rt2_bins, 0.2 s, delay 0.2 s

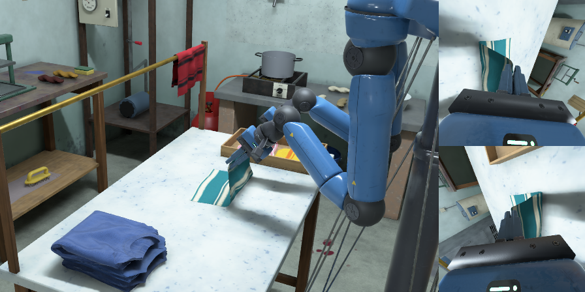R 431 -106 143, 68 0 -74, -74 0 -68, 2. L 431 100 145, 68 1 -74, 74 0 68, 8. Base. Camera -20 1345 759, 34 -85 -39, -92 -39 5

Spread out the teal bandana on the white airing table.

0 114 128 112 128 135 128 255 113 128 113 128 134 128 241 128 128 128
